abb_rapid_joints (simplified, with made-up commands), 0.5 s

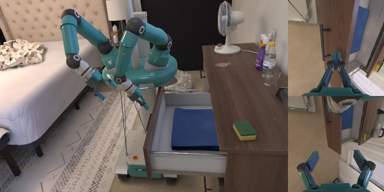R joints -5 39 98 29 45 -16, 518 -32 986, 0 64 -77, 0 77 64, 96. L joints -28 63 115 -60 55 88, 374 112 813, -1 56 -83, 0 83 56, 0. Torso joints 583. Camera 1422 364 1480, -85 -21 -48, -18 98 -12
T_ROB_R: MoveAbsJ [-4.6,38.9,98.1,28.5,44.9,-16.3], v10, fine, tool0;
T_ROB_R: g_MoveTo 95.9;
T_ROB_L: MoveAbsJ [-28.3,63.2,115.4,-60.4,54.9,88.3], v10, fine, tool0;
T_ROB_L: g_MoveTo 0.0;
Set_torso [583.4];

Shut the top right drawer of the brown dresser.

T_ROB_L: MoveAbsJ [-27.0,69.8,112.0,-63.8,54.2,92.0], v80, fine, tool0;
